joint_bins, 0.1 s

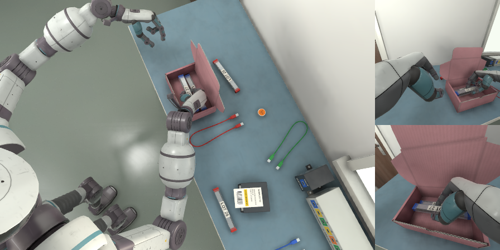R joints 46 19 -34 108 12 -69 78, 748 16 858, 20 59 -78, 92 -39 -6, 10, tips 24 36 153, 23 77 155, 9 55 81. L joints 55 45 -21 92 93 -56 -4, 783 247 992, -1 -66 -75, -89 35 -29, 17, tips 22 -32 153, 23 -84 155, 9 -54 92. Torso joints 476. Base. Camera 395 -311 2123, 18 17 -97, 70 -71 1

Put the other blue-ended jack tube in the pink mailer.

127 128 127 126 127 131 128 0 128 129 128 128 127 128 128 128 128 128 128 128 128 128 128 128 36 128 128 128 128 128 128 128 128 128 128 128 128 128
